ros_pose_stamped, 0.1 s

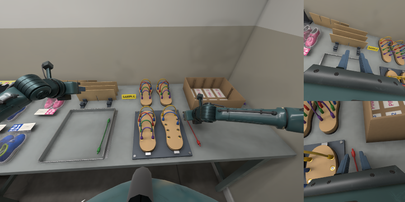R 552 -242 35, 64 5 -77, 9 -100 1, 30. L 591 306 216, 80 -7 -60, -5 -100 5, 31. Base. Camera 113 -6 541, 75 -5 -66, -7 -100 0
right_pose: {position: {x: 0.5516, y: -0.2425, z: 0.0352}, orientation: {x: -0.939, y: -0.041, z: -0.342, w: 0.012}}
right_gripper: {position: 0.0301}
left_pose: {position: {x: 0.5905, y: 0.3063, z: 0.2161}, orientation: {x: 0.895, y: -0.010, z: 0.445, w: 0.034}}
left_gripper: {position: 0.0305}
base: {forward: 0.0000, left: 0.0000, turn_left: 0.000}

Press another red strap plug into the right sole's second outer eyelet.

right_pose: {position: {x: 0.5620, y: -0.2375, z: 0.0182}, orientation: {x: -0.937, y: -0.062, z: -0.342, w: 0.019}}
right_gripper: {position: 0.0211}
left_pose: {position: {x: 0.5906, y: 0.3063, z: 0.2161}, orientation: {x: 0.895, y: -0.011, z: 0.446, w: 0.034}}
base: {forward: 0.0001, left: 0.0000, turn_left: 0.000}
